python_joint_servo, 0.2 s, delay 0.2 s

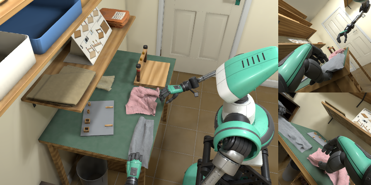R joints -50 73 30 133 9 -3 54, 444 -230 94, 49 31 -81, 69 43 58, 30, tips 15 24 124, 21 69 125, 4 69 125, -13 69 122, -28 71 109. L joints 36 40 -31 60 -33 85 72, 501 191 29, 9 -86 -51, -4 51 -86, 34, tips 15 -13 124, 21 -61 126, 4 -64 125, -13 -64 122, -28 -73 110. Torso joints 198. Base. Camera 295 995 1286, 19 -71 -67, -97 -26 0
right.servo_j([-0.866, 1.274, 0.529, 2.328, 0.152, -0.055, 0.942])
right.gripper.move(0.030)
right.move_thumb(0.015, 0.024, 0.124)
right.move_index(0.021, 0.069, 0.125)
right.move_middle(0.004, 0.069, 0.125)
right.move_ring(-0.013, 0.069, 0.122)
right.move_little(-0.028, 0.071, 0.109)
left.servo_j([0.623, 0.697, -0.538, 1.050, -0.581, 1.489, 1.258])
left.gripper.move(0.034)
left.move_thumb(0.015, -0.013, 0.124)
left.move_index(0.021, -0.061, 0.126)
left.move_middle(0.004, -0.064, 0.125)
left.move_ring(-0.013, -0.064, 0.122)
left.move_little(-0.028, -0.073, 0.110)
torso.move(0.198)
base.move(0.000, 0.000, 0.000)

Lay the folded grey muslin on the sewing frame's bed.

right.move_ring(-0.012, 0.069, 0.122)
right.move_little(-0.028, 0.072, 0.110)
left.servo_j([0.629, 0.689, -0.541, 1.025, -0.584, 1.502, 1.248])
left.gripper.move(0.026)
left.move_index(0.021, -0.051, 0.126)
left.move_middle(0.004, -0.056, 0.125)
left.move_ring(-0.013, -0.054, 0.122)
left.move_little(-0.028, -0.067, 0.110)
